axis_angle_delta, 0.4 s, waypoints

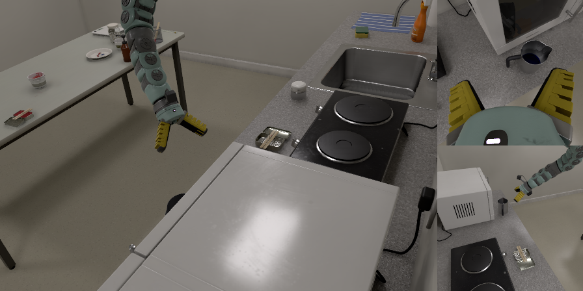R 191 -180 204, 24 -70 -67, -93 -37 6, 87. Camera 124 -983 762, 16 80 -58, 97 -24 -8

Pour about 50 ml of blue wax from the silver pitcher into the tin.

position: 0.0 0.0 -2.7
